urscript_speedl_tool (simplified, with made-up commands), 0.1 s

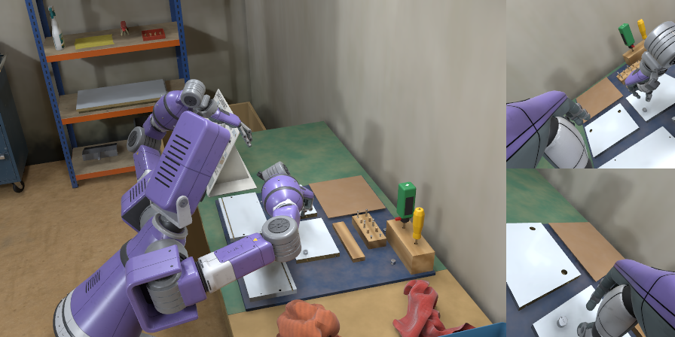R 82 1074 1583, -4 100 1, 80 3 60, 10, tips 16 30 124, 16 65 126, 7 44 68, -10 42 60. L -126 865 1702, 0 100 0, -98 0 -21, 96, tips 15 12 123, 21 -106 124, 4 -106 125, -13 -107 122. Base. Camera 1999, -3 49 87, 100 6 0

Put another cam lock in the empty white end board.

right: speedl(in_tool([-0.144, 0.065, -0.013, -0.23, 0.32, 0.62]), a=5)
right: rq_move(227)
right: set_thumb([-0.006, -0.011, -0.001])
right: set_index([0.000, 0.000, 0.000])
right: set_middle([-0.005, -0.003, 0.011])
right: set_ring([0.000, -0.004, 0.018])
left: speedl(in_tool([0.000, 0.000, 0.000, 0.00, 0.00, 0.00]), a=5)
left: rq_move(0)
left: set_thumb([0.000, 0.000, 0.000])
left: set_index([0.000, 0.000, 0.000])
left: set_middle([0.000, 0.000, 0.000])
left: set_ring([0.000, 0.000, 0.000])
set_base([0.000, 0.000, 0.00])
